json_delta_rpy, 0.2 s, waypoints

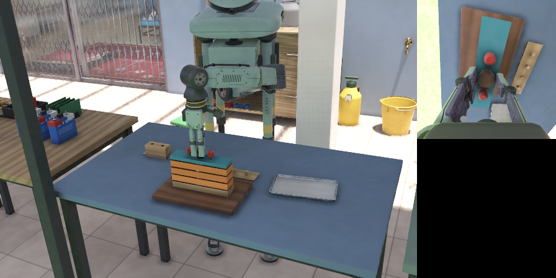R 776 -21 176, 0 1 -100, -100 6 0, 37. Base. Camera 2087 331 826, -88 -22 -42, -21 98 -6

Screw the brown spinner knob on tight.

{"arm": {"position": {"x": -0.1, "y": -0.1, "z": 0.4}, "rotation": {"roll": -0.3, "pitch": -0.1, "yaw": 18.0}}, "base": {"forward": -0.2, "left": -0.2, "turn_left": 0.0}}
